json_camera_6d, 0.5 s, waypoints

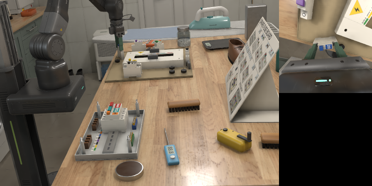R -109 -252 2016, 9 92 38, 31 33 -89, 57. Base. Camera 1460, -10 -92 -38
{"arm": {"position": [-0.109, -0.252, 2.016], "rotation": [0.946, -0.201, 0.254, 0.310, 0.335, -0.890], "gripper": 0.057}, "base": [0.000, 0.000, 0.000]}

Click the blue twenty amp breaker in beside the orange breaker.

{"arm": {"position": [-0.109, -0.249, 2.017], "rotation": [0.946, -0.202, 0.253, 0.310, 0.336, -0.889], "gripper": 0.017}, "base": [0.000, 0.000, 0.000]}
